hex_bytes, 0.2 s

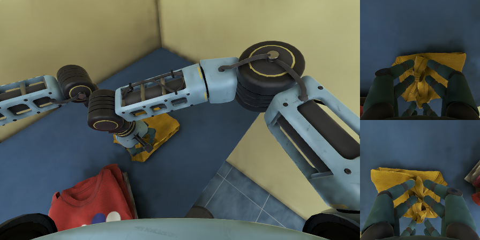R -122 471 228, 13 98 16, -65 21 -73, 15, tips 18 -18 130, 19 14 129, -19 15 130, -19 -14 129. L -214 473 310, 14 98 16, 65 -21 73, 23, tips 18 21 131, 19 -18 130, -19 -19 130, -19 19 130. Base. Head 0 56. Camera 537, 0 83 56, 100 0 0

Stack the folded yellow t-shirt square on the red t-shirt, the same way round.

8037457627327FF800B728007D380680083C80A8008358088007C38097FC8BD7698C27FE801B70800800800800800800800800800800800800800800800800800
